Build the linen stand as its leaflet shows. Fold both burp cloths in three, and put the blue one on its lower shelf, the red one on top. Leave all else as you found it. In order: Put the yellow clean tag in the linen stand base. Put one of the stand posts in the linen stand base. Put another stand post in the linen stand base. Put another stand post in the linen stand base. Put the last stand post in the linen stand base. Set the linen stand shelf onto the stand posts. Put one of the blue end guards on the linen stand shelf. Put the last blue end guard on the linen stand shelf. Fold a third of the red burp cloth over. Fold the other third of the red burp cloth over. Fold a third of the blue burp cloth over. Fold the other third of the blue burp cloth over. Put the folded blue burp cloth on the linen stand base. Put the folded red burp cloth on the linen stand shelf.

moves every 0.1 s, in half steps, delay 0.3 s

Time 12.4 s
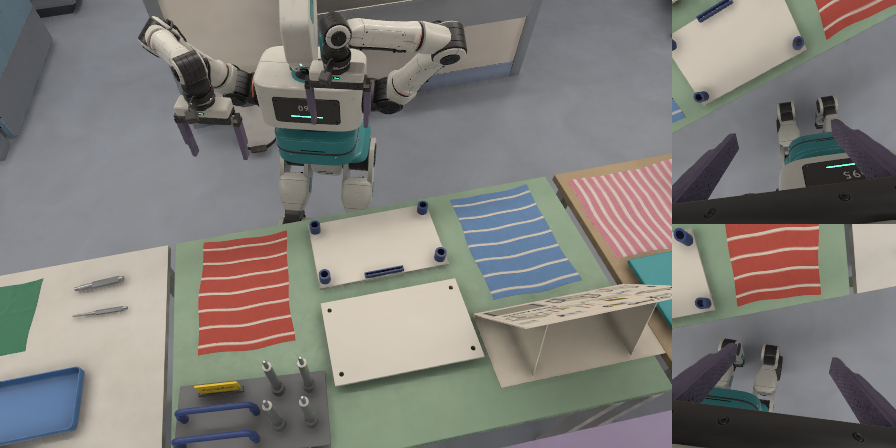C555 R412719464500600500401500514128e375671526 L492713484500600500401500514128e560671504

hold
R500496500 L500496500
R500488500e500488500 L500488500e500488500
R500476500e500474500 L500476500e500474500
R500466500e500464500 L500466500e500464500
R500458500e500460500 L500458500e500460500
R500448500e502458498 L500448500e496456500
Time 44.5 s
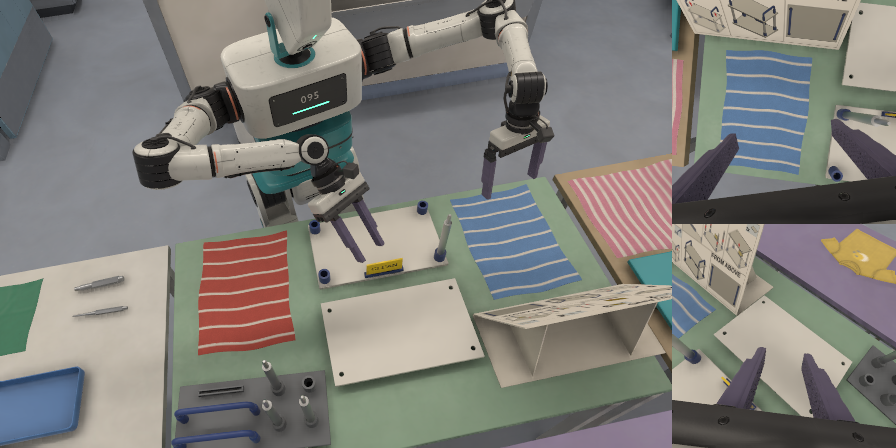C555 R503724384543575450425498433050e399663403 L596726434508598485410500456128e592665520

R405510438496518498500e423522521
R405510438496520498500e428518525
R405508436496520498500
R405508438496520498500
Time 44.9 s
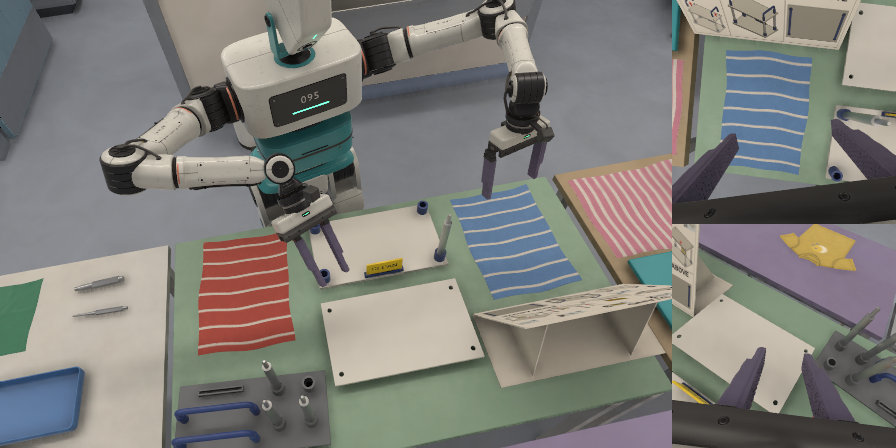C555 R482727370537573442417499445050e381668406 L596726434508598485410500456128e592665520

R405512438496520498500
R405512436494518497500
R424528434496516498500
R454556432498512500500e498516498
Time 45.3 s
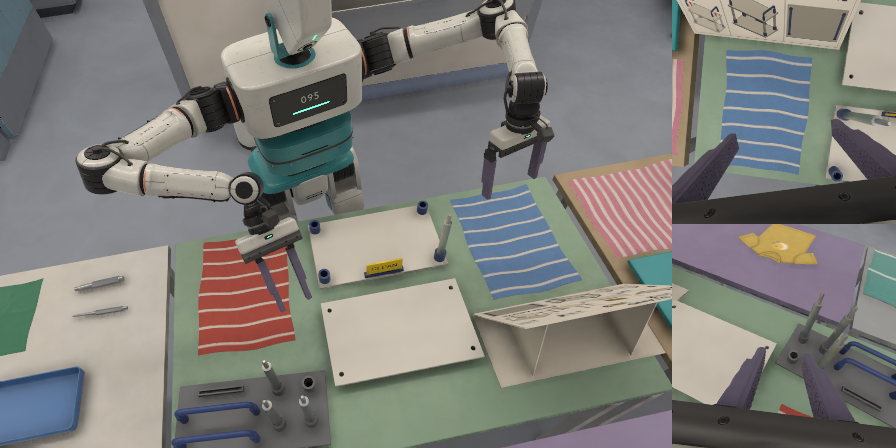C555 R461729356530570435409500458050e366674413 L596726434508598485410500456128e592665520

R484566437498508500500
R504562452
R507544473
R505518491
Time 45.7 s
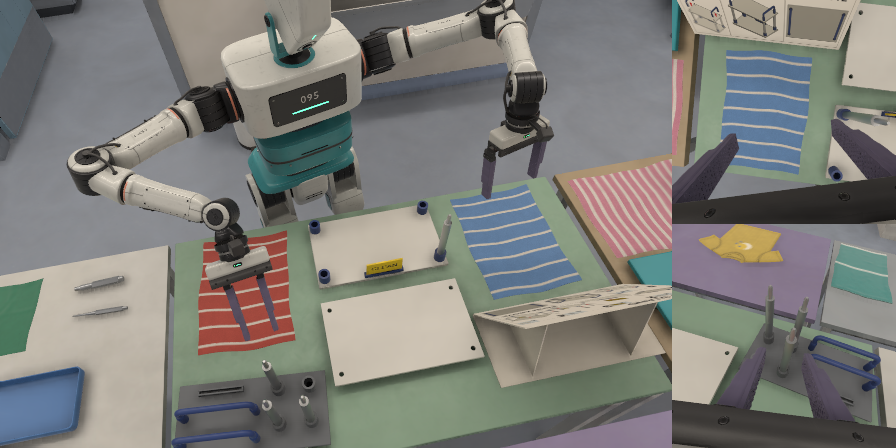C555 R447737340524568431405500467050e363679414 L596725434508598484410500456128e592665520

hold
hold
R502500500
hold
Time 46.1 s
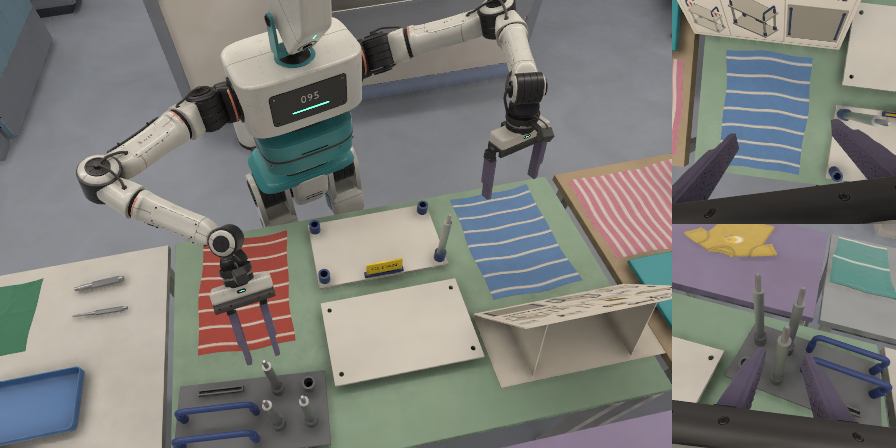C555 R448745335523568431405500468050e366681411 L596726434508598485410500456128e592665520

R502500498
hold
hold
hold
R505512489500500500484
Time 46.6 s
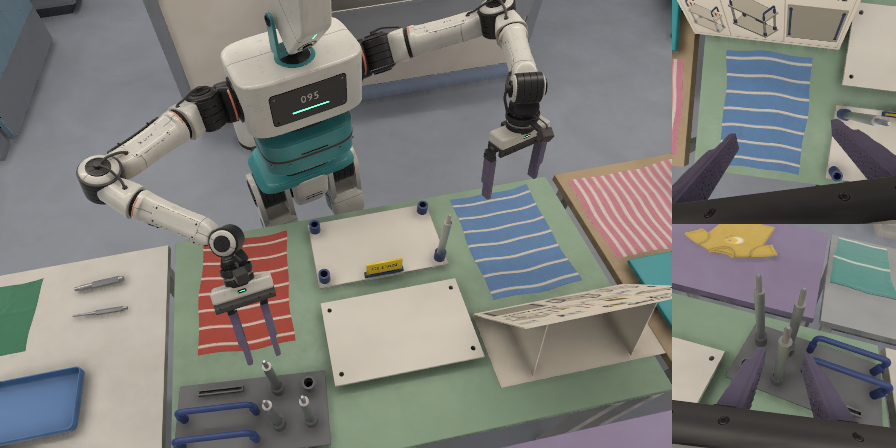C555 R449745335523568431405500468050e366681411 L596726434508598485410500456128e592665520

R509526475
R512536465
R513538461
R511534463
R510528471
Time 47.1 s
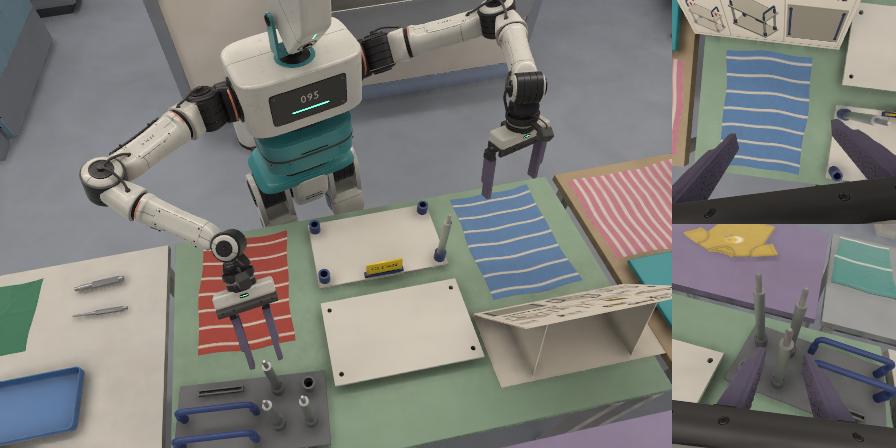C555 R450749331523568431405500468050e370682409 L596726434508598485410500456128e592665520

R506516485
hold
hold
R500500500500500500466
